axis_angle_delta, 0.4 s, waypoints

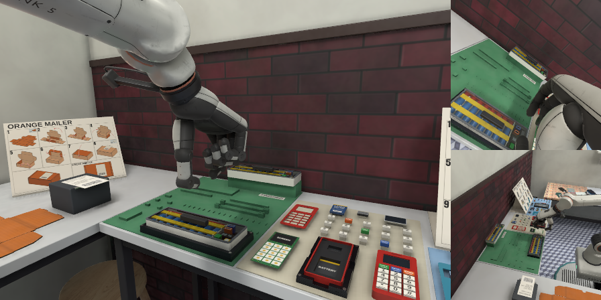R 518 47 135, 1 1 -100, 100 1 1, 25, tips 23 35 156, 24 99 156, 9 62 104, -14 57 92, -31 57 80. Base. Camera 97 -271 309, 83 53 -20, 53 -85 -3

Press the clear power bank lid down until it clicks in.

position: -0.5 -1.0 -0.1; rotation: -0.48 0.87 -0.10 0.6; gripper: 2.3; thumb: 0.1 0.1 -0.1; index: 0.0 -0.1 0.0; middle: 0.0 0.0 0.1; ring: -0.1 0.0 0.1; little: 0.0 -0.1 0.3
base: 0.0 0.0 0.0
